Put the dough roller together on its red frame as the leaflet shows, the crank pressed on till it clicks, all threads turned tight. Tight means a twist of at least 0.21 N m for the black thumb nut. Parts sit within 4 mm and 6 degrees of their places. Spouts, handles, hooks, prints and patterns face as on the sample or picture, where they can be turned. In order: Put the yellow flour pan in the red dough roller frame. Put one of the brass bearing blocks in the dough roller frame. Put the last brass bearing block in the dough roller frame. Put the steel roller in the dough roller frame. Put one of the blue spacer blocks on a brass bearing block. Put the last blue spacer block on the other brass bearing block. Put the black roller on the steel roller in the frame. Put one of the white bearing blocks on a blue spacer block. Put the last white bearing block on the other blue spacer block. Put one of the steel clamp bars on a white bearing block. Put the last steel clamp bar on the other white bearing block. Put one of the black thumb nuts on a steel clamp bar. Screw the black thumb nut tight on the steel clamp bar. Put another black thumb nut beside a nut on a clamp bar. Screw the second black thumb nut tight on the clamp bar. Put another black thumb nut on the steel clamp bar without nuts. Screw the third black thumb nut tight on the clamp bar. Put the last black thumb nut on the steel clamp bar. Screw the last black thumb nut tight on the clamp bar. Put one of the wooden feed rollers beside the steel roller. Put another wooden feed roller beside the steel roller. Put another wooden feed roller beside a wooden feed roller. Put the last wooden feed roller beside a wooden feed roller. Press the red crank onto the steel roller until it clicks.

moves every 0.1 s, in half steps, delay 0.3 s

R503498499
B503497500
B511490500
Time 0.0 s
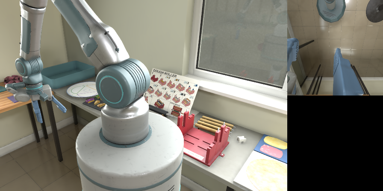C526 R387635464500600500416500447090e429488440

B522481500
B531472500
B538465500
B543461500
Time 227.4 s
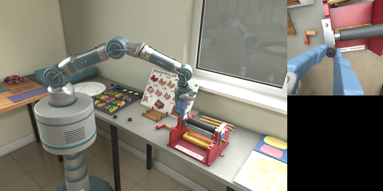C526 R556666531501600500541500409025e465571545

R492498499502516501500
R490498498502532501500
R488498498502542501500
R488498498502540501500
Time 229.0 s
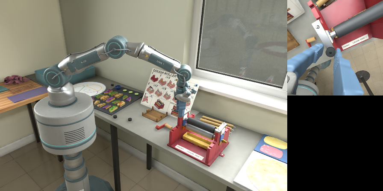C526 R554667530501600501513500401034e464571545

R508496511500406500500
R506496512500404500500
R504498513500404500500
R501496513501406497500
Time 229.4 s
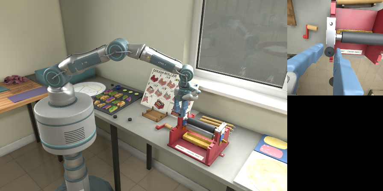C526 R557666530500600500566500425034e466574545

R496496512501418497500
R492496510500434500481
R492498505500462500500
hold
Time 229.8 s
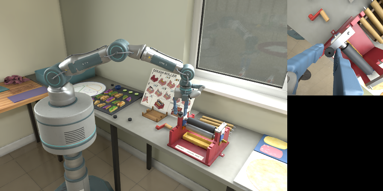C526 R558666533500600500599500486034e467575546

R496496500
hold
hold
hold
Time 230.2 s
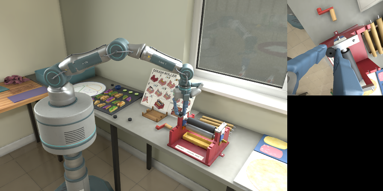C526 R557667534500600500600500510025e466574547

hold
R496496498500518500500
R496496496500536500500
R494496496500544502500
R494496496500542500500
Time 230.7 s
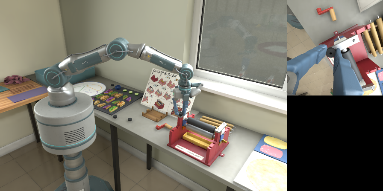C526 R557667534501600500600499508025e466574547

R496496497500526500500
hold
hold
R495496497500518500500
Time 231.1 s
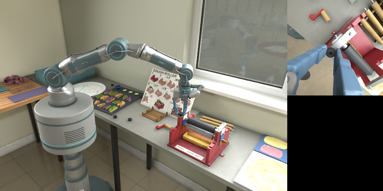C526 R557667533501600500598499478024e466573546

R493496498500536500500
R493496496500542500500
R492496497500540500500
R494496496500526500500
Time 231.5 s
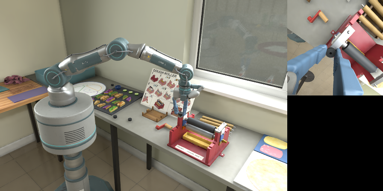C526 R557667533501600500594499467024e466574546

R495496499
hold
hold
R494496499500518500500
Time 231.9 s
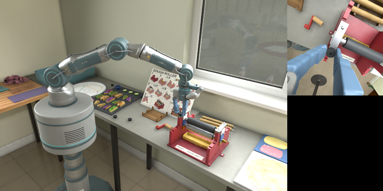C526 R557667532501600501584500446024e466573546

R493496497500536500500
R492496496500542500500
R492496496500540500500
R493496499499526501500
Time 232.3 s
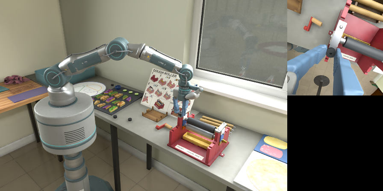C526 R557667532501600501579500438025e466573546

hold
hold
R493496499500518500500
R491496498500536500500
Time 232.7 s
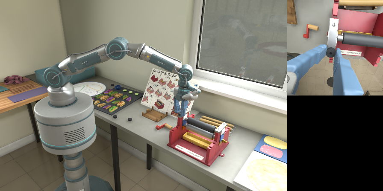C526 R556667531501600500562500422025e466573545

R490496497500544500500
R489496498500540500500
R492496498500524500500
hold
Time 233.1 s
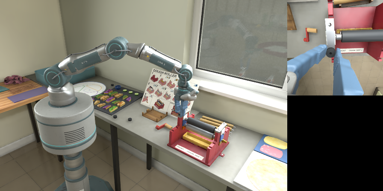C526 R556667531501600500548500412024e465572545

R494496500500502500500
hold
hold
R492496499500516500500
